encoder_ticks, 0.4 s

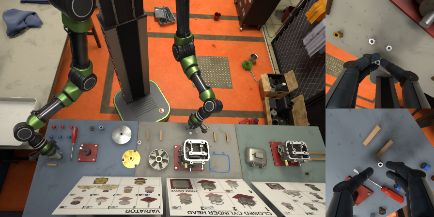R joints 67 11 82 40 -90 95, 324 -618 50, 0 0 -100, -94 -33 0, 25, tips 0 -22 145, 12 20 147, -12 20 147. L joints -5 13 78 40 -89 93, 539 106 41, 0 0 -100, -4 -100 0, 0, tips 0 9 145, 12 -7 147, -12 -9 147. Torso joints 712. Base. Camera 740 -253 1080, -34 23 -91, 48 88 4
2815,2177,2979,2504,1022,3125,25,0,-22,145,12,20,147,-12,20,147,1987,2192,2941,2502,1037,3109,0,0,9,145,12,-7,147,-12,-9,147,712,0,0,2048

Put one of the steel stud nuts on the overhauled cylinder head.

2815,2177,2979,2504,1022,3125,26,0,-22,146,12,21,147,-12,21,147,1989,2147,3095,2505,1042,3209,1,0,2,142,12,-1,145,-12,-3,144,712,0,0,2048
